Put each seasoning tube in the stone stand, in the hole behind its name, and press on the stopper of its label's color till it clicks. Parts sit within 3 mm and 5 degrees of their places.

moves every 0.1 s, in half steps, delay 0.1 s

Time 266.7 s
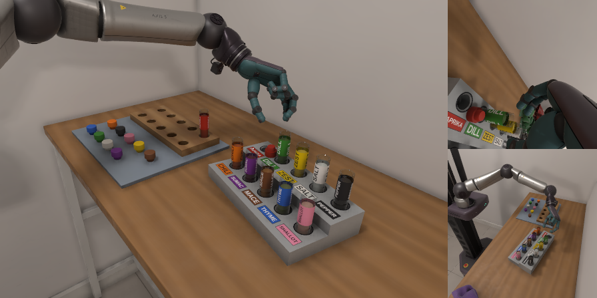C529 R530569417518573434596500527047t515513625i523582627m505569622r490540566l479539559e417516400

Rt500475498i494523498m500475458
Rt500482497i494515496m501486468
Ri496506498m501499483
Rm501499492
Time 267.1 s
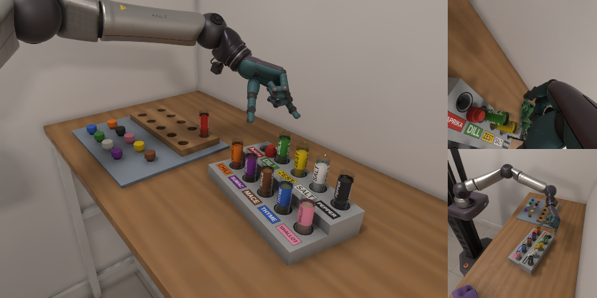C529 R530569417518573434596500527069t515489623i516603625m506544579r490540566l479539559e417516400

hold
hold
Rm500500499
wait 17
R500504496t500508502i500492502
R500510496t500517502i500483502
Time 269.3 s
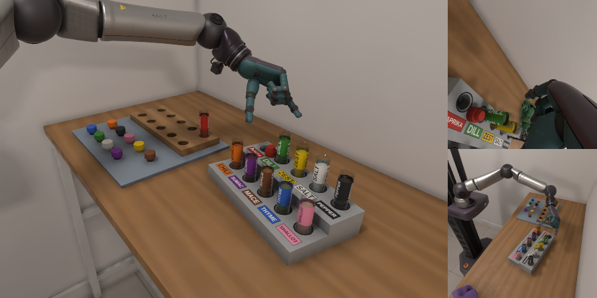C529 R530569417518573434596500527071t515488623i515605624m506543574r490540566l479539559e417516400

R498516496t500516501i500484501
R499520498t500511500i500489500e497520504
R499522498t500510500i500490500
R500522496t500513500i500488500
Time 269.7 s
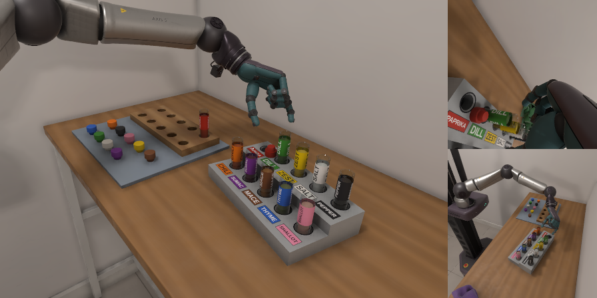C529 R530572417518573434596500527045t515506625i515587625m506543574r490540566l479539559e417519400

R500524496t500503500i500499500
R500524496t501509499i501493499m500500498r500500499l500500499
R499524498t500502500i500496500m500500499r500499500l500500501
R499524498m500500501r500499500
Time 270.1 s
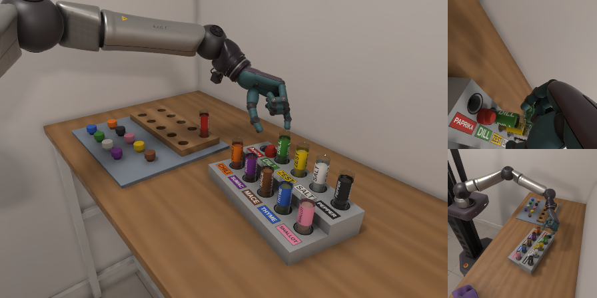C529 R530576417518573434596500527030t515516624i516578625m506544573r490540566l479539559e417521401

R501526497t500502500i500496500m500500501r500500501l500500501
R501528497t501513498i501487498m500500498r500501498l500500498
R500528496t500502500i500501500m500501500r500501500l501500500
R498528496i499504500m500500501
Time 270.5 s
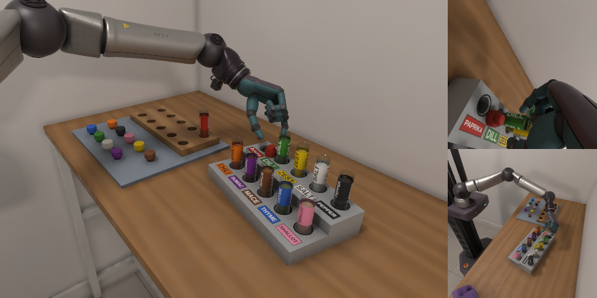C529 R530581417518573434596500527018t516523624i516568625m506544573r490540565l478539559e417524401

R498528496t499494501r500500501l500500501
R499528498
R501526497
R501524497
